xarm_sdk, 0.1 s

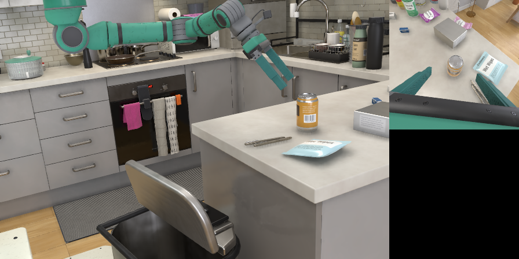R 593 -584 1071, 41 -46 -78, -74 -67 0, 128. Camera -210 -1590 1341, 41 86 -31, 89 -45 -8
arm.set_servo_cartesian([592.9, -583.8, 1071.2, 179.7, -38.4, -47.9])
arm.set_gripper_position(850)

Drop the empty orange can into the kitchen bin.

arm.set_servo_cartesian([605.4, -588.2, 1065.9, 179.6, -39.0, -47.0])
